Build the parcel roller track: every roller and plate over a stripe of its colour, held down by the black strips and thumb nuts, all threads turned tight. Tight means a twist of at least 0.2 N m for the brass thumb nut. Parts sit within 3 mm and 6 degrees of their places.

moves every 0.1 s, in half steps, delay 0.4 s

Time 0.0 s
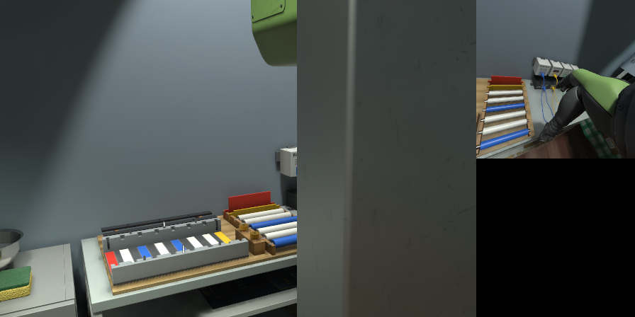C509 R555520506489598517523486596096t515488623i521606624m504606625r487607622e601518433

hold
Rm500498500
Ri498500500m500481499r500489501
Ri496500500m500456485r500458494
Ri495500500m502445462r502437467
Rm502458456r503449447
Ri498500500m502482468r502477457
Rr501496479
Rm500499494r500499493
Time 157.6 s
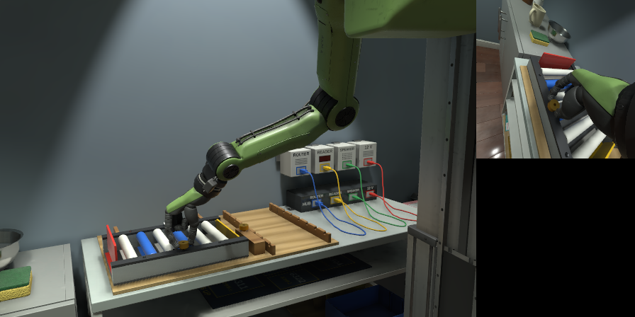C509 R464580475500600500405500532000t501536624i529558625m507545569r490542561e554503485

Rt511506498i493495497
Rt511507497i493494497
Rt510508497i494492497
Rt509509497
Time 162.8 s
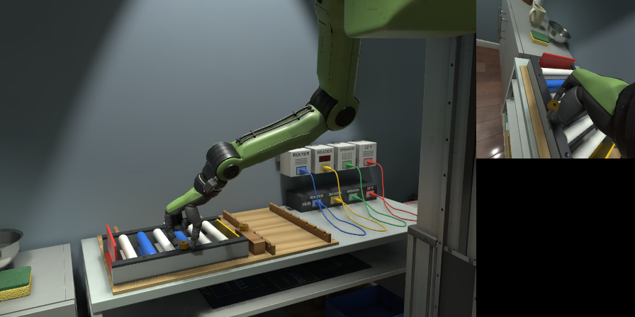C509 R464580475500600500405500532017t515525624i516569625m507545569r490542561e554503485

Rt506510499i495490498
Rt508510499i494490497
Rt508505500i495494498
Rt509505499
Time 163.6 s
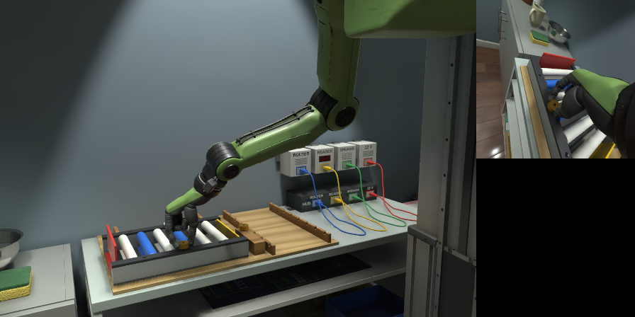C509 R464580475500600500405500532001t502536624i528559625m507545569r490542561e554503485

Rt511508497i494492497
Rt510509497i495491497
Ri498491498
Rt503498500i498502500
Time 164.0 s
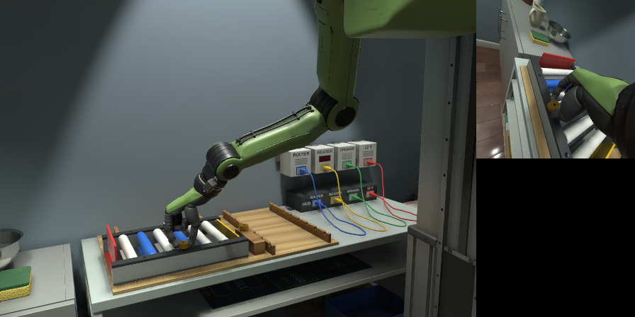C509 R464580475500600500405500532007t508532624i523563625m507545569r490542561e554503485

Rt502495500i499505500
Rt500495500
Rt494497500i505503500
Rt487502500i511498500
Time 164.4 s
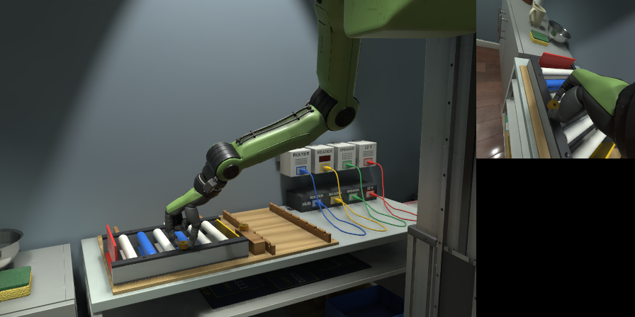C509 R464580475500600500405500532010t516530624i515565625m507545569r490542561e554503485

Rt484506500i515494500
Rt488509500i512492500
Rt496509499i505492499
Rt504510499i497491498
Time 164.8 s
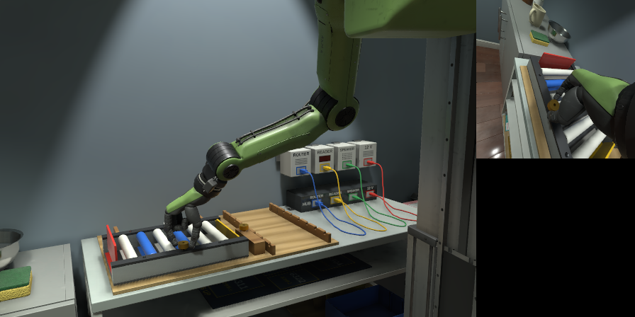C509 R464580475500600500405500532017t513525624i518569625m507545569r490542561e554503485

Rt508510499i494490498
Rt509506500
Ri495494498
R500502500t509505499
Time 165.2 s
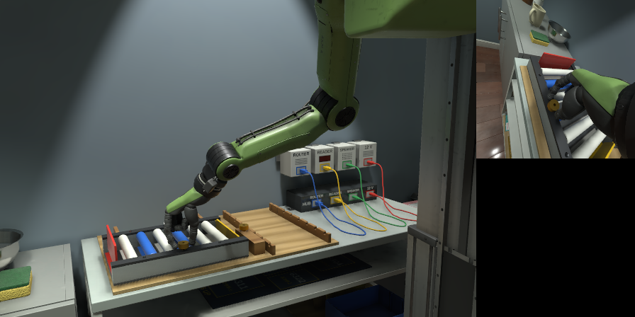C509 R464580475500600500405500532003t500535624i531560625m507545569r490542561e554503485

Rt510505498i494495497
Rt511505498i494495497
Rt512506498i493494498
Rt512507498i494493498
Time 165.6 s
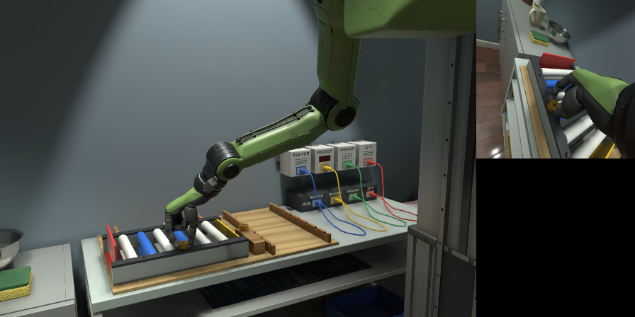C509 R464580475500600500405500532002t502535624i527559625m507545569r490542561e554503485

Rt511509497i494492497
Rt510510497i497491497
Rt505500500i497501500
Rt503497500i499503500
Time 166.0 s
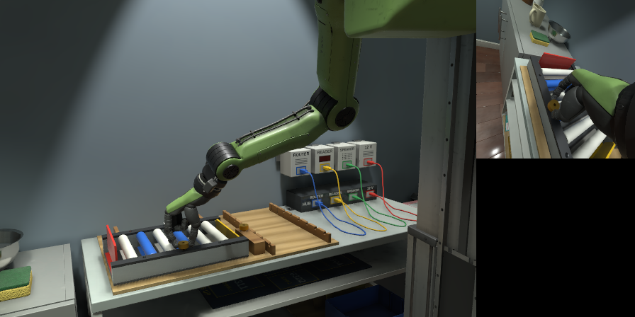C509 R464580475500600500405500532008t508531624i521563625m507545569r490542561e554503485

Rt502496500i499504500
Rt498497500i503503500
Rt490500500i509500500
Rt485504500i514496500
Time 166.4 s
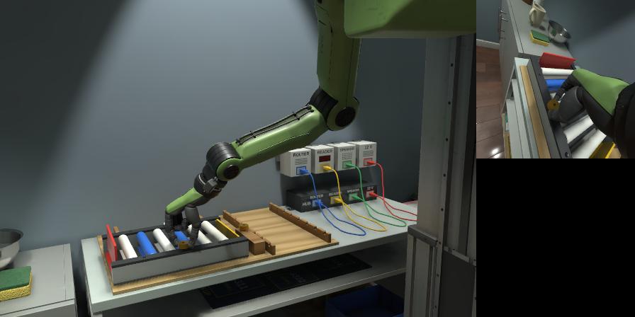C509 R464580475500600500405500532012t515529624i515566625m507545569r490542561e554503485

Rt485508500i514493500
Rt492508499i507492499
Rt501510499i500491499
Rt507510499i495490498
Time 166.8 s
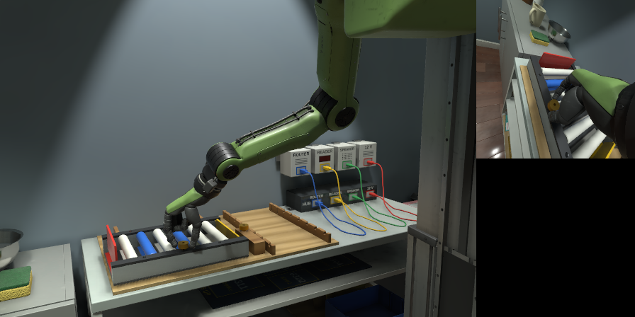C509 R464580475500600500405500532016t510526624i521568625m507545569r490542561e554503485

Rt508510499i494490498
Rt509506500i495493498
Rt509505499i495494497
Rt510505498i494494497
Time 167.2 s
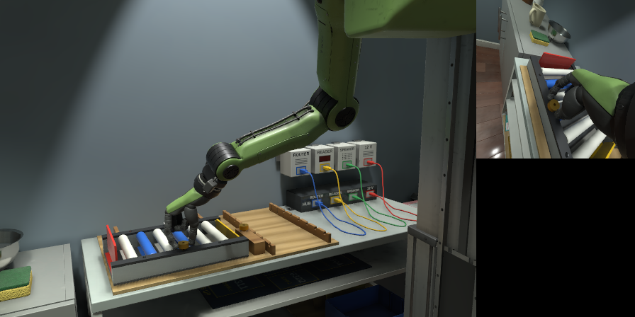C509 R464580475500600500405500532002t500535624i530559625m507545569r490542561e554503485

Rt511506498i494494497
Rt511506498i493494497
Rt511508498i493493497
Rt511509497i494492497
